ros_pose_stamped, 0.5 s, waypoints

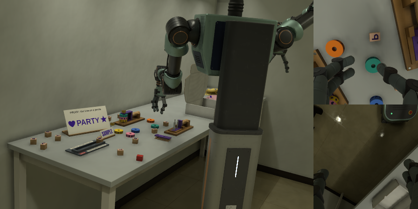R 447 -463 1157, 0 0 -100, 0 100 0, 126, tips 0 -75 146, 12 74 147, -12 74 147. L 568 185 858, 0 0 -100, -90 -43 0, 38, tips 0 28 145, 12 -27 147, -12 -27 146. Base. Camera -1379 599 1346, 96 -19 -22, -18 -98 8
right_pose: {position: {x: 0.4467, y: -0.4628, z: 1.1575}, orientation: {x: 0.000, y: 1.000, z: 0.001, w: 0.000}}
right_gripper: {position: 0.1261}
right_thumb: {thumb_x: 0.0000, thumb_y: -0.0749, thumb_z: 0.1456}
right_index: {index_x: 0.0115, index_y: 0.0736, index_z: 0.1467}
right_middle: {middle_x: -0.0115, middle_y: 0.0736, middle_z: 0.1467}
left_pose: {position: {x: 0.5680, y: 0.1855, z: 0.8582}, orientation: {x: -0.846, y: 0.533, z: 0.001, w: 0.002}}
left_gripper: {position: 0.0380}
left_thumb: {thumb_x: 0.0000, thumb_y: 0.0280, thumb_z: 0.1454}
left_index: {index_x: 0.0115, index_y: -0.0273, index_z: 0.1470}
left_middle: {middle_x: -0.0115, middle_y: -0.0269, middle_z: 0.1462}
base: {forward: 0.0000, left: 0.0000, turn_left: 0.000}

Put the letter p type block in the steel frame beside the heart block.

right_pose: {position: {x: 0.4475, y: -0.4624, z: 1.1573}, orientation: {x: 0.000, y: 1.000, z: 0.000, w: 0.000}}
left_pose: {position: {x: 0.5685, y: 0.1859, z: 0.8579}, orientation: {x: -0.846, y: 0.533, z: 0.000, w: 0.002}}
left_gripper: {position: 0.0376}
left_thumb: {thumb_x: 0.0000, thumb_y: 0.0281, thumb_z: 0.1454}
left_middle: {middle_x: -0.0115, middle_y: -0.0265, middle_z: 0.1462}
base: {forward: -0.0115, left: 0.0195, turn_left: -0.136}
